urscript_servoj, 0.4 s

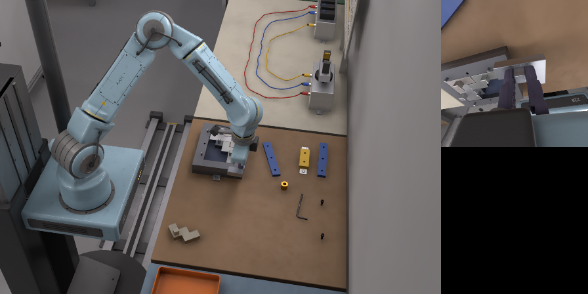R joints -53 41 -53 111 27 59 -34, 513 134 958, 1 0 -100, -7 -100 0, 14. Torso joints 531. Base. Camera 611 -1035 2163, -10 71 -70, 99 16 2
servoj([-0.9337, 0.7118, -0.9252, 1.9323, 0.4786, 1.0219, -0.5913])
rq_move(204)
set_torso([0.531])
set_base([0.000, 0.000, 0.0000])

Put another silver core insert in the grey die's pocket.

servoj([-1.1329, 0.7839, -1.1245, 2.0088, 0.5897, 1.1175, -0.1205])
rq_move(254)
